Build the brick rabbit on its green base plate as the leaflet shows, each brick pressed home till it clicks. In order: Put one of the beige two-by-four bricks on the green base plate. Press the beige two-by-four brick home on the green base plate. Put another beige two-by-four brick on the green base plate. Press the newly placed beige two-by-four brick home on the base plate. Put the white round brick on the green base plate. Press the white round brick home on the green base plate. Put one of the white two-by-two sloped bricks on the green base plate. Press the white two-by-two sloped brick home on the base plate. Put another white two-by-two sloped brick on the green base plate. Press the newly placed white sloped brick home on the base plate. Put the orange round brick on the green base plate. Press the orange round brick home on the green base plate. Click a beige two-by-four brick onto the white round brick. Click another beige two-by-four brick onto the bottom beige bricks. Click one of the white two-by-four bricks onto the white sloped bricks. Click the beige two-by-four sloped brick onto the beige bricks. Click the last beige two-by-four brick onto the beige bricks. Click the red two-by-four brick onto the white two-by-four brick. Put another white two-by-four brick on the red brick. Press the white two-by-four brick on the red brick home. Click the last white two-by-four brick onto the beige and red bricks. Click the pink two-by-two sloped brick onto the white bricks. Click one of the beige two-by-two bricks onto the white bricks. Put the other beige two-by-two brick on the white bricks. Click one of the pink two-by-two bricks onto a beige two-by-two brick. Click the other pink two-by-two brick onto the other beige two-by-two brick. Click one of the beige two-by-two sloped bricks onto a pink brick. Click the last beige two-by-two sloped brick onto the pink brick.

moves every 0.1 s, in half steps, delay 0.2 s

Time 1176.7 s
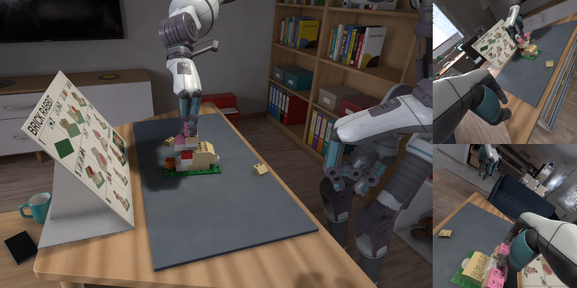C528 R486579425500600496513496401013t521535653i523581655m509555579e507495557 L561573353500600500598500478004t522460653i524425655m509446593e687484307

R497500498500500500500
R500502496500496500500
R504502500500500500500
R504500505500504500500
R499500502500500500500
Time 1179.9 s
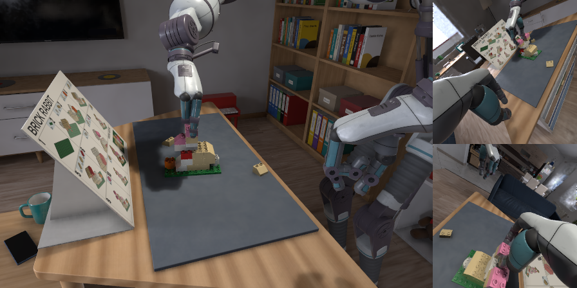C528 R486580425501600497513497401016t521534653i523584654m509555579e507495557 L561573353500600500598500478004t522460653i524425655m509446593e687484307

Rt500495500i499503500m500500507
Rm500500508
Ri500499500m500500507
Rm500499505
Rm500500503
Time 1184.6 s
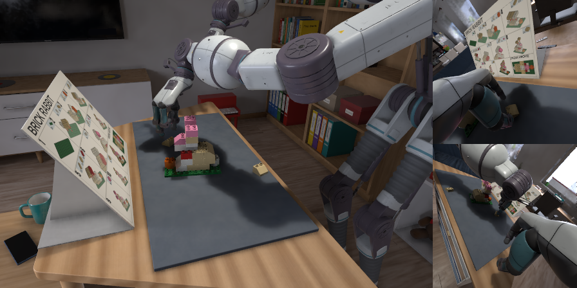C528 R496573537500600500437500422025t521527653i522589655m509554592e585483637 L462601467498600497545503589025t521474653i522411655m509446593e552538408

L500534500
L500528500
L500516500
hold
hold
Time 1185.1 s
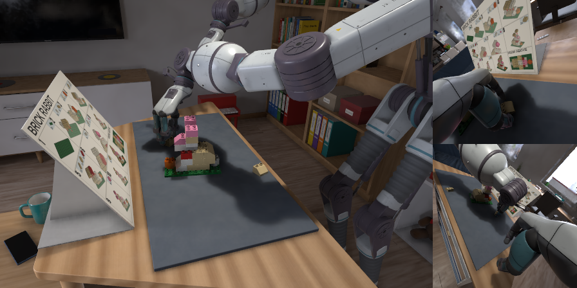C528 R496573537500600500437500422025t521527653i522589655m509554592e585483637 L461608467499600497543503590025t521474653i522411655m509446593e551537410

L500500500
Lt500495500i500505500
Lt500493500i500506500
Li501506500
Lt500495500i501507500
Lt500496500i501506500
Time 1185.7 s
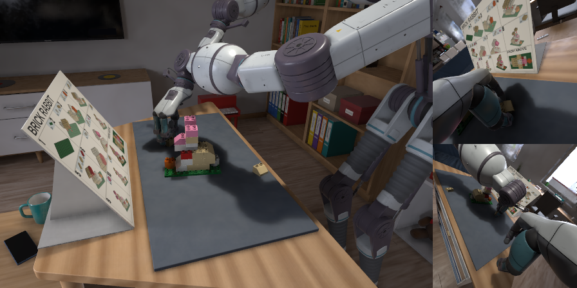C528 R496573537500600500437500422025t521527653i522589655m509554592e585483637 L461609467499600497543503590020t521470653i522414655m509446593e551537410

Lt500500499i500502500
Lt501492498i501509497m500500498
Lt501484496i502516495m500501496
Lt502478494i503520493
Li503519494m500500496
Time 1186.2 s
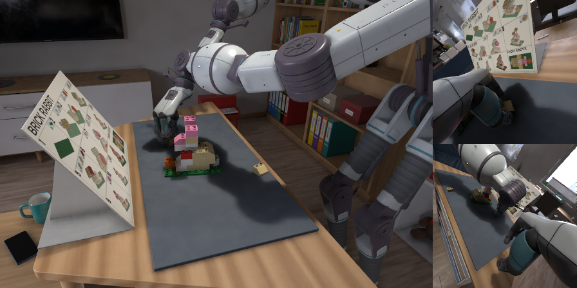C528 R496573537500600500437500422025t521527653i522589655m509554592e585483637 L461609467498600497543503590015t521467653i523419655m509446593e551537410

Lt502478494i503520494m500500496
Lm500500496
Lm500500496
hold
Lm500500496
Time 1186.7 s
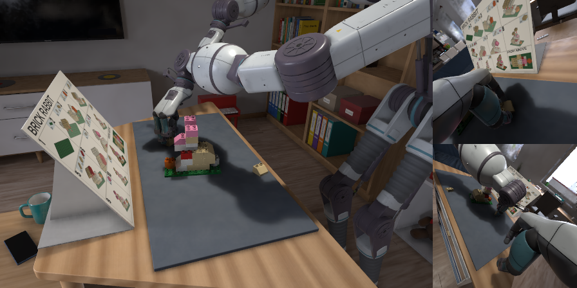C528 R496573537500600500437500422025t521527653i522589655m509554592e585483637 L461609467498600497543503590012t521466653i523420655m509446586e551537410

L500498500
L500486500500502500500t503479494m500500497
L501472498500506500500m500499498
L505464491500520500500
L510464485500534500500m500498498e500478429
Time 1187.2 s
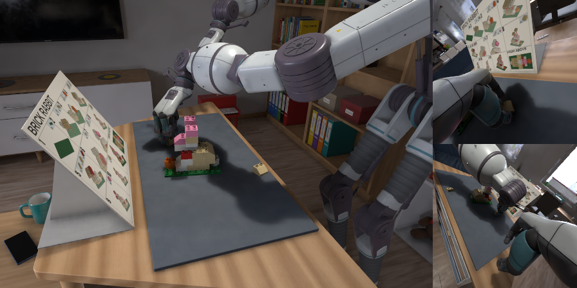C528 R496573537500600500437500422025t521527653i522589655m509554592e585483637 L461608467498600497544503590012t521466653i523420655m509446581e551537410

L514460478500548500500e504470406
L518454476501556498500e510464396
L521452475501562498500e516462390
L521450475501564498500e520458390
L519452474501566498500e526456391
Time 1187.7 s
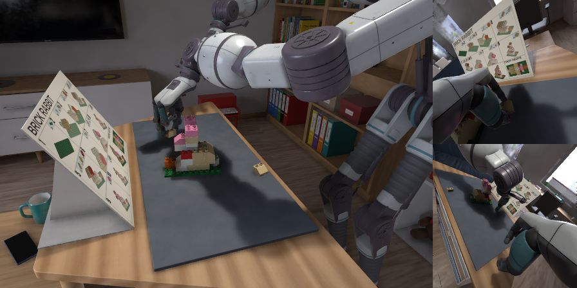C528 R496573537500600499437500422025t521527653i522589655m509554592e585483637 L464598463497600497569504572013t521466653i523420655m509444578e552531392

L519450474503566499500e530452396
L520450472503566499500e535452400
L520450472503566499500e536450406
L520450472504566497500e537448413
L519450474504566497500e535446421
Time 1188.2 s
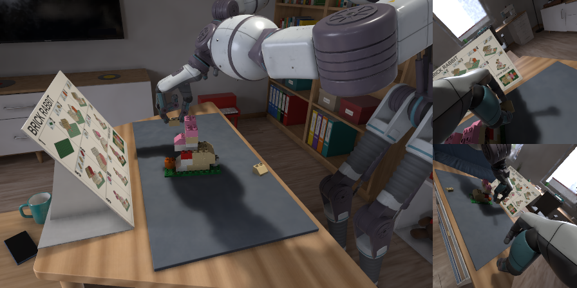C528 R496573537500600499437500422025t521527653i522589655m509554592e585483637 L469586457496600498597504523013t521466653i523420655m509444578e558520366

L519448474503566499500e535444428
L519452474503568499500
L518460471502570497500
L520474472502570497500e523444458
L519484474504568497500e516444468
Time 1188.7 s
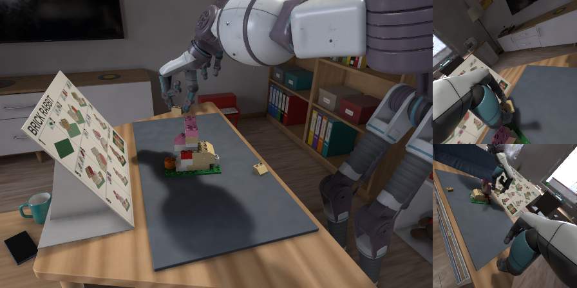C528 R496573537500600499437500422025t521527653i522589655m509554592e585483637 L474573451496600500594504466013t521466653i523420655m509444578e566506348

L515490474504564497500e513462477
L515494474504562497500
L516498475503560499500
L517502477501558498500
L513506480502554497500
